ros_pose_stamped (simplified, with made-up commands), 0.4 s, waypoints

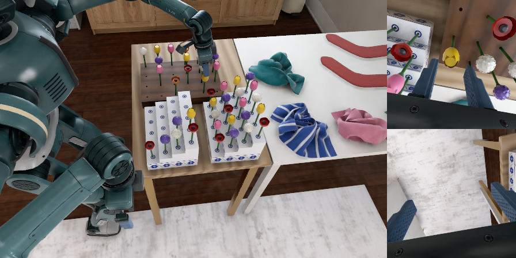R 314 -363 318, 0 0 -100, 0 100 0, 110. L 581 180 182, 14 -1 -99, -2 100 -1, 39. Base. Camera 418 -599 945, 9 55 -83, 99 -11 3
right_pose: {position: {x: 0.3145, y: -0.3633, z: 0.3185}, orientation: {x: 0.000, y: 1.000, z: 0.000, w: 0.000}}
right_gripper: {position: 0.1100}
left_pose: {position: {x: 0.5805, y: 0.1798, z: 0.1815}, orientation: {x: -0.010, y: 0.997, z: -0.005, w: 0.071}}
left_gripper: {position: 0.0385}
base: {forward: 0.0000, left: 0.0000, turn_left: 0.000}

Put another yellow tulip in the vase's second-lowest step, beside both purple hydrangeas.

right_pose: {position: {x: 0.3145, y: -0.3633, z: 0.3185}, orientation: {x: -0.001, y: 1.000, z: 0.000, w: 0.000}}
left_pose: {position: {x: 0.5805, y: 0.1794, z: 0.1401}, orientation: {x: -0.005, y: 0.997, z: -0.005, w: 0.070}}
base: {forward: 0.0000, left: 0.0002, turn_left: 0.000}
